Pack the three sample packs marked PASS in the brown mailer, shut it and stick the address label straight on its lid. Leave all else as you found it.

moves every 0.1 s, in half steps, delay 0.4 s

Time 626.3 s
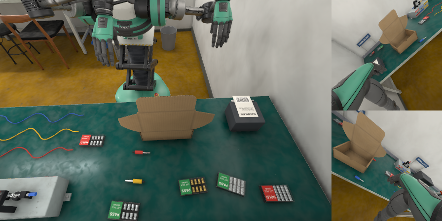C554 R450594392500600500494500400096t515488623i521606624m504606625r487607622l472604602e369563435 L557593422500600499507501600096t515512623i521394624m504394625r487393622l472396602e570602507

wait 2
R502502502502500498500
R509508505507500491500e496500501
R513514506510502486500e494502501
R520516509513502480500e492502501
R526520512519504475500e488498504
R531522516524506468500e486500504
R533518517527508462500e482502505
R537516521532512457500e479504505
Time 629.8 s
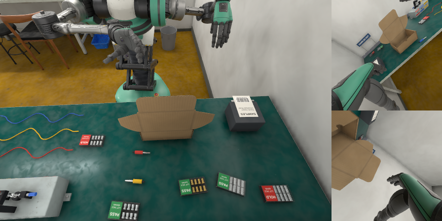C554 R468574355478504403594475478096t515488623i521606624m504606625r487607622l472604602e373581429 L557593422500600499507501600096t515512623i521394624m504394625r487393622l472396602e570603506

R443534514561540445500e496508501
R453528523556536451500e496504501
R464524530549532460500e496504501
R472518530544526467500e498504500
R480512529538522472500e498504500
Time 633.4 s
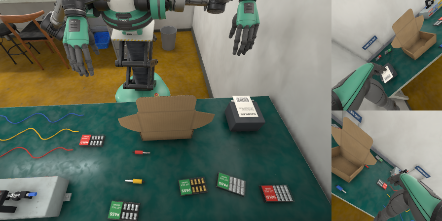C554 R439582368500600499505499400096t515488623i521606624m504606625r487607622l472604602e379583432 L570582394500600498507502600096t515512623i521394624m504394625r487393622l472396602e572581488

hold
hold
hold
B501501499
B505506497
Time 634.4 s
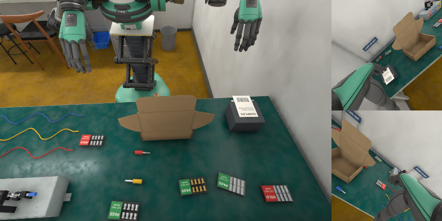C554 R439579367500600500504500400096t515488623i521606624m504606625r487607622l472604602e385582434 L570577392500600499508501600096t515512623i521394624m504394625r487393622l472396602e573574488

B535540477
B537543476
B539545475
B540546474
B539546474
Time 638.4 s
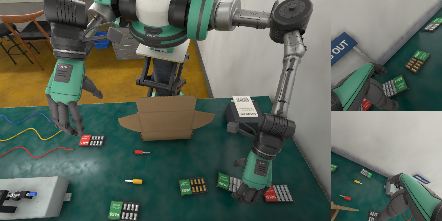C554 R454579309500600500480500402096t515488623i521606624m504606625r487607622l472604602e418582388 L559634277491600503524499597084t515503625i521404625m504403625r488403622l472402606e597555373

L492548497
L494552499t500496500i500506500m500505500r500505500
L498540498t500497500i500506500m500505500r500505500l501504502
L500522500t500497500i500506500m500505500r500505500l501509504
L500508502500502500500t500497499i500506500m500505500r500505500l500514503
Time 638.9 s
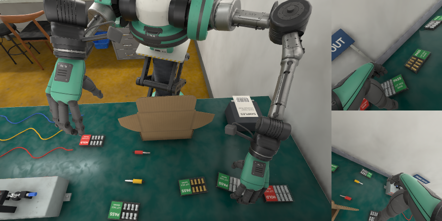C554 R454579309500600500480500402096t515488623i521606624m504606625r487607622l472604602e418582388 L558638277491600502523500597078t515501625i521407625m504406625r488406622l472403606e596555373

Lt500497500i500506501m500505501r500505500l500509502
Lt500496500i500505500r500505500l500504500
Lt500495500i500505500r500505500l500503500
Li500505500m500505500r500505500
Lt500495500i500505500r500505500l500503500
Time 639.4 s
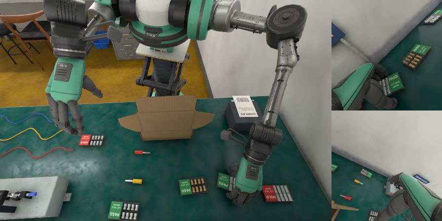C554 R454579310500600500480500402096t515488623i521606624m504606625r487607622l472604602e418582388 L557644276490600501524501597066t515495624i521417625m504411625r488414622l472415610e594558370

L501504506t500495500i500505500r500505500l500503500
L501500506t500495500i500506500m500505500r500505500l500503500
Lt499500500i500501500r499500500l500503500
Li500499500m500505501r500499500l500503500
L500500502l500503500
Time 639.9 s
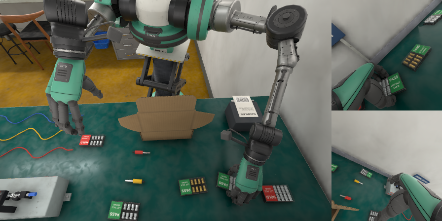C554 R454579309500600500480500402096t515488623i521606624m504606625r487607622l472604602e418582388 L557644276490600501524501597055t515489624i521424626m504413625r488421622l472420610e594558370

Lt500499500m500505500l500504500
Lm500505500
Lm500505500l500504500
Lm500505500l500504500
Lm500505500l500504500
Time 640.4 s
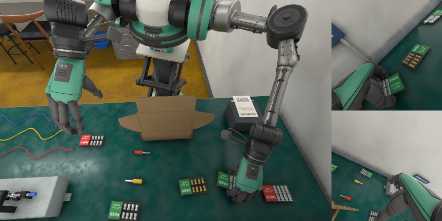C554 R454579309500600500480500402096t515488623i521606624m504606625r487607622l472604602e418582388 L557644277490600502524501597053t515490624i521424626m504419626r488422622l472426610e594558370

Lm500505500l500500499
Lt500493499i500504499m500501499r500501500
Lt500486499i500507499m500502499
Lt501480498i500510498m500504499r500502500
L500494500m500505499r500502500l500501500
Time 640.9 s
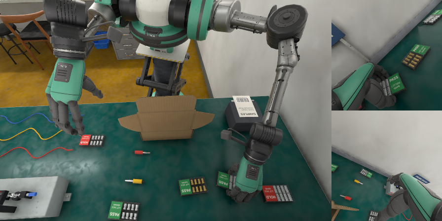C554 R454579309500600500480500402096t515488623i521606624m504606625r487607622l472604602e418582388 L557644277490600502524500597051t515490624i521424626m504424626r488422622l472429610e594558370

L500468500t501481498i500511498m500507499r500503500l500502500
L498438502
L494410513500498502500t500481497
L488398526500498502500
L485394537500498502500
L482398543500496502500
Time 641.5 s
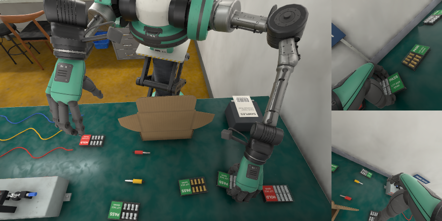C554 R454579309500600500480500402096t515488623i521606624m504606625r487607622l472604602e418582388 L557642277490600502524500597047t516487624i521426625m504424625r488423622l472428609e595557371

L481400547500496502500
L479402552500496502500
L478404556501496504500e530522540
L478406560501496504500t498481497r500503499l501501500
L477410564502496502500
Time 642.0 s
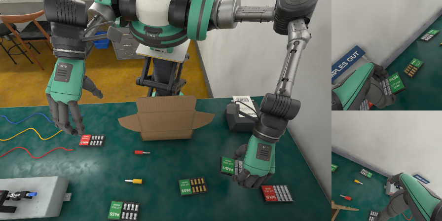C554 R454579309500600500480500402096t515488623i521606624m504606625r487607622l472604602e418582388 L555616284489599501521501598047t516487624i521426625m504425625r488424622l472429609e603551382

L476416570504492501500
L473428579506488501500
L473446589510486499500
L472478595516480496500
L474512597521476493500
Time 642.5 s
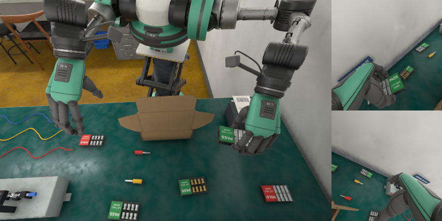C554 R454579309500600500480500402096t515488623i521606624m504606625r487607622l472604602e418582388 L550592299487599500517502599047t515488624i521426625m504425625r487424622l473429609e610557392

L477544590523474493500
R500500500 L478566582523474491500
L472578573521476491500
L463578564517476491500
L445568553509478493500e474404486
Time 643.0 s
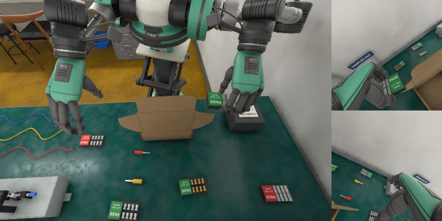C554 R454579309500600500480500402096t515488623i521606624m504606625r487607622l472604602e418582388 L543583322488599508500492600047t515488624i521426625m504425625r487424621l473429609e612562394

L425554537499480496500
L407532514488488498500
L398516493480494501500r501502500l499501500
L394516481476498502500
L402526478476498503500e391454431
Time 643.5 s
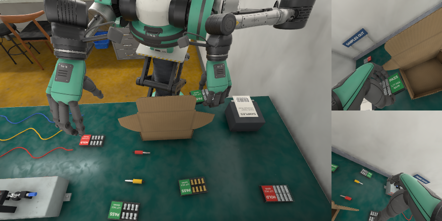C554 R454579309499600500480500402096t515488623i521606624m504606625r487607622l472604602e418582388 L535602341492598520477479595047t515488624i521426625m504425625r487424621l473429609e610553393

L423546483480500503500e421502427
L450558487486500504500e445538431
L475552494492500503500e476546449
L491534495e497542468
L500516498e504524487
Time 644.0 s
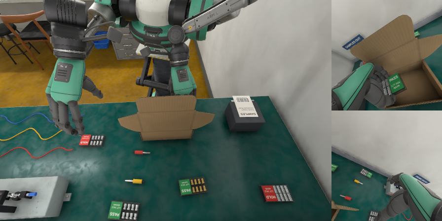C554 R454579309500600500480500402096t515488623i521606624m504606625r487607622l472604602e418582388 L507611339492600502471496596047t515488624i521426625m504425625r488424622l472429609e579527374

Le504508497
hold
hold
L498516502501506504500
L498534502501510508500
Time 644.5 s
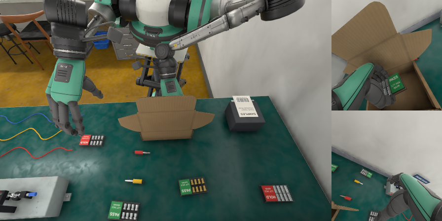C554 R454579309500600500480500402096t515488623i521606624m504606625r487607622l472604602e418582388 L502621338491600498471500596047t515488624i521426625m504425625r488424622l472429609e575535367

L500558502
L502576502e493554469
L500578500e487560466
L500568500500500500500e486542474
L500546500e486522484
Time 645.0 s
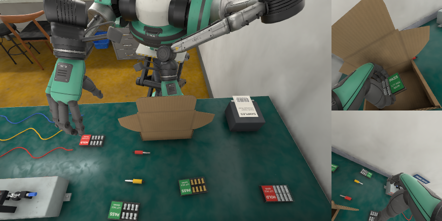C554 R454579309500600500480500402096t515488623i521606624m504606625r487607622l472604602e418582388 L501625338488599498475498597047t515488624i521426625m504425625r488424622l472429609e577537366

L500530502
L500514502
hold
hold
hold
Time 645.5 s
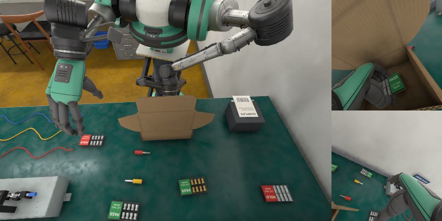C554 R454580309500600500480500402096t515488623i521606624m504606625r487607622l472604602e418582388 L501643338487599499476498597047t515488624i521426625m504425625r488424622l472429609e573548359

L502502502t499490499i500505499m500503499r500501500
L502500502t500499500i500499500m500500501r500500501l500499500
L500500500t500501500m500499500r500499500
L500498500t500501500i500498500m500498500r500498500l500498500
L500496500t500501500i500498500m500497500r500497499l500497500
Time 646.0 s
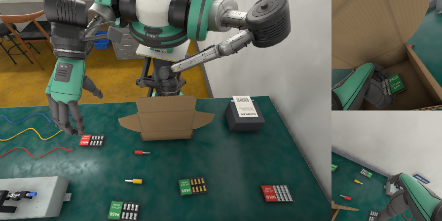C554 R454579309500600500480500402096t515488623i521606624m504606625r487607622l472604602e418582388 L501644338488599498476499597047t515488624i521426625m504425625r488424622l472429609e572548358

L500486500t500502500i500497500m500497500r500497500l500496500
L500454500t500504500i500492500m500493500r500494500l500492500
L500424502t500502500l500488501
L498410502t500499500
L498416502l500495500
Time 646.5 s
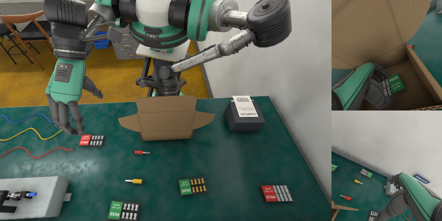C554 R454579309500600500480500402096t515488623i521606624m504606625r487607622l472604602e418582388 L501643339487599499476498597052t515491624i521424625m504422625r488421622l473426609e573548359

L500448500r499499500
Lt500499500
hold
hold
L496486515506508499500
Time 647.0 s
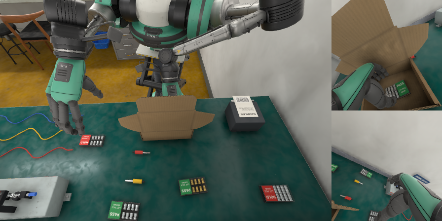C554 R454579309500600500480500402096t515488623i521606624m504606625r487607622l472604602e418582388 L501624339487599498475498597060t515492624i521416625m504416625r488416622l473413609e579541365

L494470525510516499500
L485442524508516501500
L477422520504510501500
L471406512500502502500
L471400508496496503500e490466516
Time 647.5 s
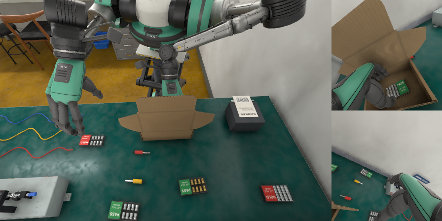C554 R454579309500600500480500402096t515488623i521606624m504606625r487607622l472604602e418582388 L501622340488599502479496598060t515491624i521416625m504416625r487415622l473413609e580540367

L474400518496492503500
L478404530496490501500
L482418541496490499500
L486432544496492499500
L491452536
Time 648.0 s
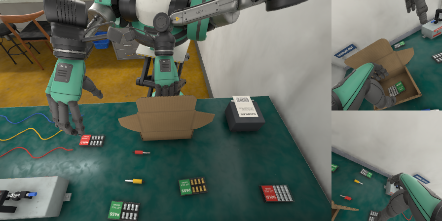C554 R454579309500600500480500402096t515488623i521606624m504606625r487607622l472604602e418582388 L495599345486599503483495598060t515491624i521416625m504416625r487415622l473413609e582532372

L495470523500498498500
L497486510
hold
hold
hold
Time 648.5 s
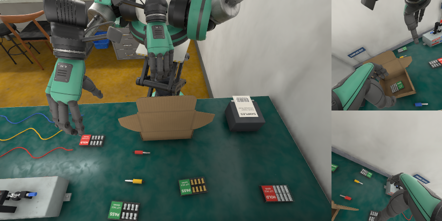C554 R454579309500600500480500402096t515488623i521606624m504606625r487607622l472604602e418582388 L491581354487599499476498597060t515491624i521416625m504416625r487415622l473413609e577522378

Lt500501500i500497500m500499500
Lt500512500i500485497m500492499r500497500l500499500
Lt500528495i500472492m500480496r500486498l499492497
Lt500538486i500465486m500464489r500473493l498478490
Lt501531483i500470485m500465486r500463486l497470481
Lt497517487m500479489r501473488l498473479
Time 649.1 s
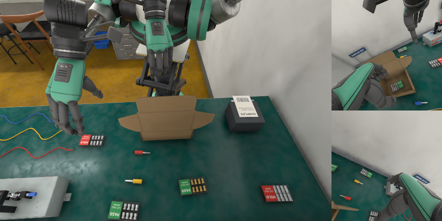C554 R454579309500600500480500402096t515488623i521606624m504606625r487607622l472604602e418582388 L491580355487599499476498597062t515492624i521414625m504415625r487415622l473413609e576521379

Lt500506494m500489493l499485485
Lt500502497r500493494
hold
L509492493498506500500t500495505i500507505m500507505r500505505l502505506e518514497
L525478478498518500500t500488510i500512510m500512510r500511509
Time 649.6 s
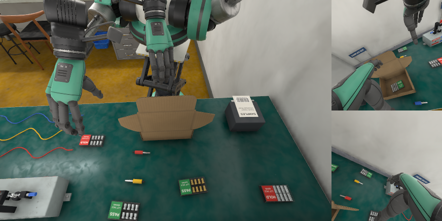C554 R454579309500600500480500402096t515488623i521606624m504606625r487607622l472604602e418582388 L491580355487599499476498597096t514535608i521371608m504373611r488375609l470380590e576521379

L541468466496530499500r500510508l501505505
L550460458493536497500t500495504i500505504m500505504l500503503
L554464454493538497500t500502499i500502501m500502501
L551474450495538497500t500502498
L548490444495540497500t500500499
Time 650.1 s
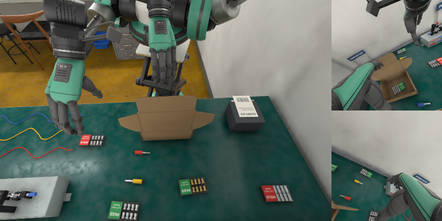C554 R454579309500600500480500402096t515488623i521606624m504606625r487607622l472604602e418582388 L494577352487599499485499599096t515528614i521379615m504378616r488379612l472383592e581524379

L546506441497540496500t500498501
L545522435497540496500t500497501i500503501m500502500
L544534431497540496500t500499501i499500500m500501500
L542546427499540496500t500499501
L539556423499538496500i500499500m500499500
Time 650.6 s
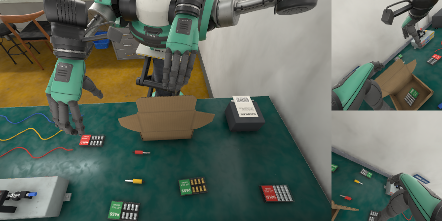C554 R454579309500600500480500402096t515488623i521606624m504606625r487607622l472604602e418582388 L507571338489599499520503598096t515526615i521382617m504382618r488381614l472385594e599540383

L539562422499538496500
L537568422499540496500e496520484
L531570425499540496500e488516475
L528570427499540496500
L522570432497540496500
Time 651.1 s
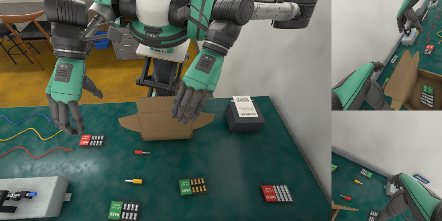C554 R454579309500600500480500402096t515488623i521606624m504606625r487607622l472604602e418582388 L518582319493600502554502584096t515523616i521383617m504382618r488381614l472385594e605553384

L517572435498538498500
L511574438496538499500
L503574441496540499500e448506449
L498574446494540499500e442506448
L496574448494540499500e433516445
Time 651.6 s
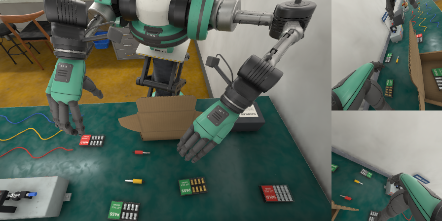C554 R454579309500600500480500402096t515488623i521606624m504606625r487607622l472604602e418582388 L526601299497600505581499559096t515523617i521383617m504382618r488381614l472385594e600555377

L495574452494538499500e429534444
L494576456496536499500e422540451
L495564466496526499500e425522460
L497548482496512499500e452506479
L501524494e483500492
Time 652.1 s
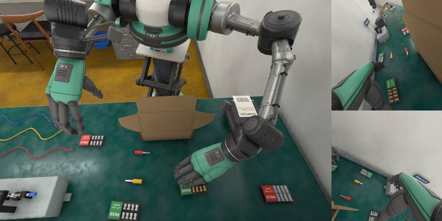C554 R454579309500600500480500402096t515488623i521606624m504606625r487607622l472604602e418582388 L525623283499600502597500523096t515523617i521383617m504382618r488381614l472385594e582560360

L502510500498500500500e496500499
hold
hold
hold
L498506502488498498500t500495503i500506504m500505504r500505503l500505504
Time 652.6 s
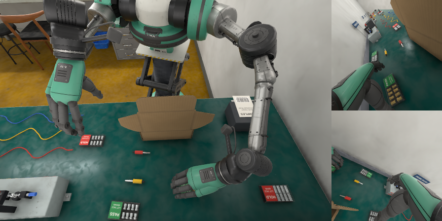C554 R454579309500600500480500402096t515488623i521606624m504606625r487607622l472604602e418582388 L524634278500600500599500512096t515523617i521383617m504382618r488381614l472385594e571564355

L497512505475496496500r500510507
L495520507471494496500i500507504m500506503r500509506l500505504
L495528507473494496500i500506503m500506503r500505503l500504503
L497540505482496499500i500504502l500504503
L498542500t500499501
L500528500t500496502
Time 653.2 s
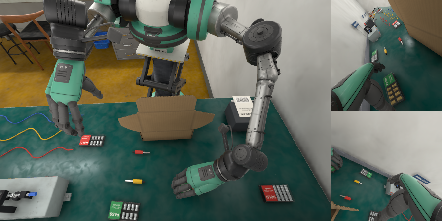C554 R454579309500600500480500402096t515488623i521606624m504606625r487607622l472604602e418582388 L524636278502600491599500513096t515520619i521387621m504386621r488386618l472389597e575561357

L500510500t500495501i500503501m500502500
Lt500498501i501500500m500501500
Lt500497501i500501500m500501500
Lt500491503i500504502m500503501
Lt500485503i499508502m500505501
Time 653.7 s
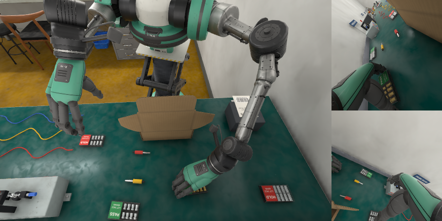C554 R454579309500600500480500402096t515488623i521606624m504606625r487607622l472604602e418582388 L523645278503598478599501516096t515517621i521393623m504392624r488391621l472394601e579563359

Lt500500501i500502501m500503501r500505501l500505503
Lt500508498m500505500
L500502500m500505500
Li500498499m500505500r500505500l500503502
Lt500493502i500503501m500500501r500507500l500504502
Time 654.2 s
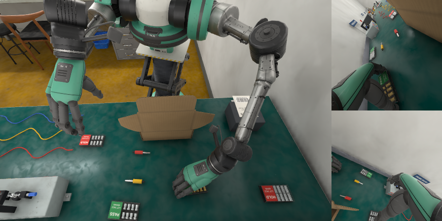C554 R454579309500600500480500402096t515488623i521606624m504606625r487607622l472604602e418582388 L523645278503598478599501516096t515507624i521396625m504395625r488391621l472394601e579563359

Lt500485504i500506502m500501500
Lt500480505i500510503m500504500
Lm500505500r500504501
Lt500489504i500505502m500504501r500504501
Lt500492503i500503501m500502500r500503501
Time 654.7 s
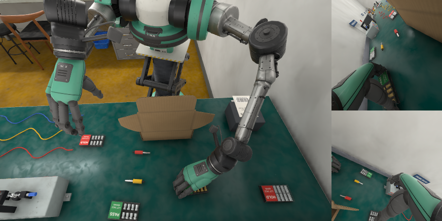C554 R454579309500600500480500402096t515488623i521606624m504606625r487607622l472604602e418582388 L523645278503598478599501516096t515514622i521395625m504400625r488400621l472401605e579564358

hold
Lr500502500
L500502502500500498500
hold
L500502500
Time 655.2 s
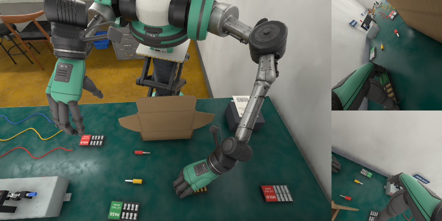C554 R454579309500600500480500402096t515488623i521606624m504606625r487607622l472604602e418582388 L523645278503598478599501516096t515512623i521398625m504400626r487400622l472404606e579563358

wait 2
L500472500
L498440500502500500500t499494502r501503501
L496408501502502500500
L492394501504504501500t498492502i500504501m500503500e499452508
L488386502506506501500t498490502m500504500r500502500l500499500
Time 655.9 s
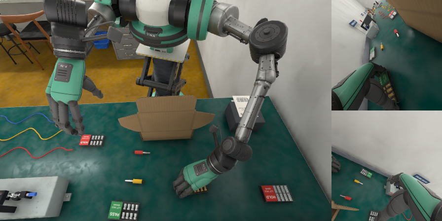C554 R454579309500600500480500402096t515488623i521606624m504606625r487607622l472604602e418582388 L523645278503597478599501516096t515511623i521397625m504400625r487400621l472404606e579563359

L489388506506506501500
L489392520506506501500t499489502i500504501m500505500
L487396536504504501500t500487503i500507501m500507500r500504501l500501500e520468523
L485402551
L485410561500502500500t500485503i500507501m500507500l500501501
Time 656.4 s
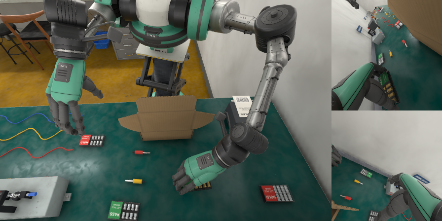C554 R454579309500600500480500402096t515488623i521606624m504606625r487607622l472604602e418582388 L522622279502598481599501513096t514511623i521399626m504400625r488400622l472403606e580553361

L484414571500504500500t500483503
L483420575t499482503i500506501m500508500
L483422579500502500500t499481504i500507502m500508501
L484426583498502500500
L484430587
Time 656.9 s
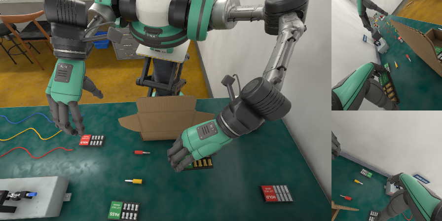C554 R454579309500600500480500402096t515488623i521606624m504606625r487607622l472604602e418582388 L519596289501599483599501510094t515510624i521401626m504401625r488401622l472404606e586544368

L483436589498500500500t498482503
L479448594496500501500
L476466599
L471504593498500498500
L470542583
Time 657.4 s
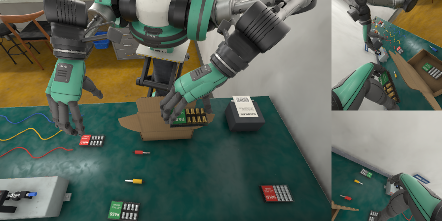C554 R454579309500600500480500402096t515488623i521606624m504606625r487607622l472604602e418582388 L515576310501598481600501508094t515510624i521400626m504401625r488400622l472405607e595538380

L472576559
L477596534
L481606519
L482608513
L483606511
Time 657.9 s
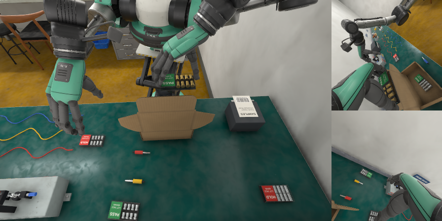C554 R454579309500600500480500402096t515488623i521606624m504606625r487607622l472604602e418582388 L509573335502597478600500509093t514509624i521400626m504401626r488400622l472405607e602540389

L485606508
L487600508
L489588506
L492564503
L496540503
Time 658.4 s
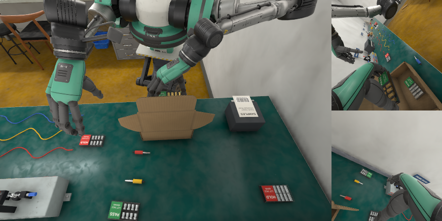C554 R454579309500600500480500402096t515488623i521606624m504606625r487607622l472604602e418582388 L504600340502598478600500509093t514509624i521400626m504401626r488400622l472405607e603545386

L500518502
hold
hold
hold
hold
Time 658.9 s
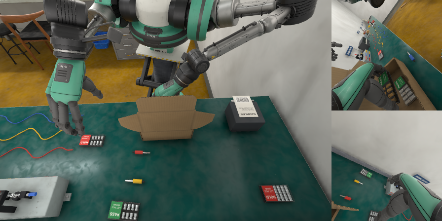C554 R454579309500600500480500402096t515488623i521606624m504606625r487607622l472604602e418582388 L501621342502598479600500508093t514509624i521400626m504401626r488400622l472405607e599544380

L500530500496500499500
L500564502492500499500
L501576504t500483503i500508501m500509500r500504501
L500570502498502500500
L500554502
L500534502
